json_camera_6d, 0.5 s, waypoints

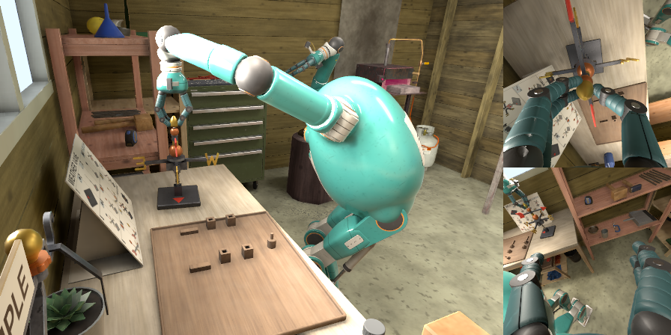R 193 -431 1515, -83 55 -9, -22 -17 96, 126, tips 0 -75 146, 12 74 147, -12 74 147. L -235 -142 1026, -2 93 38, 100 2 0, 15, tips 0 16 145, 12 -15 146, -12 -17 146. Base. Camera 525, 2 -93 -37
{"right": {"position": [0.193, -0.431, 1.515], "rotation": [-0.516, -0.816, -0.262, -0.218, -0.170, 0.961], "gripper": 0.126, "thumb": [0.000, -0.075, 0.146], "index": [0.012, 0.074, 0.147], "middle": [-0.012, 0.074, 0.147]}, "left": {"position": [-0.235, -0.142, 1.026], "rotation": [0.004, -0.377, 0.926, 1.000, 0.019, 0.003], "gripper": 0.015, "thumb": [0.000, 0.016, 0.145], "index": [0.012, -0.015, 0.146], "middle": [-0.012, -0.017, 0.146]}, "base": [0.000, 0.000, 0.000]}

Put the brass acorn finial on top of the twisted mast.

{"right": {"position": [0.193, -0.431, 1.514], "rotation": [-0.516, -0.816, -0.262, -0.218, -0.170, 0.961], "gripper": 0.126, "thumb": [0.000, -0.075, 0.146], "index": [0.012, 0.074, 0.147], "middle": [-0.012, 0.074, 0.147]}, "left": {"position": [-0.234, -0.140, 1.026], "rotation": [0.535, -0.308, 0.787, 0.845, 0.217, -0.490], "gripper": 0.000, "thumb": [0.000, -0.005, 0.135], "index": [0.012, 0.000, 0.140], "middle": [-0.012, 0.000, 0.139]}, "base": [0.000, 0.000, 0.000]}
